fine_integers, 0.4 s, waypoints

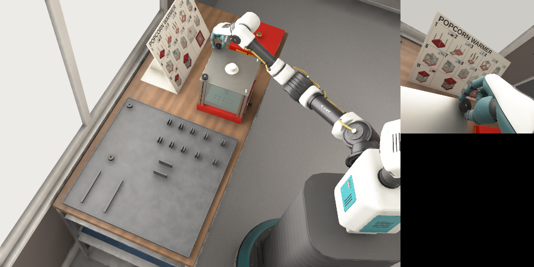R 469 -737 238, 1 -1 -100, 78 -63 2, 3, tips 1 35 125, 29 61 125, 7 45 70, -10 42 62, -22 41 56. Base. Camera 641 518 1583, -6 -51 -86, -100 -1 8
46942,-73711,23786,28178,13492,74,266,84,3549,12457,2853,6102,12550,657,4528,6993,-964,4237,6205,-2183,4078,5595,0,0,0

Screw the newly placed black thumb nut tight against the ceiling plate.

46922,-73736,23746,28186,13492,67,0,1325,4030,12250,1954,5585,12232,655,4525,7000,-965,4236,6169,-2158,4079,5562,14,12,3
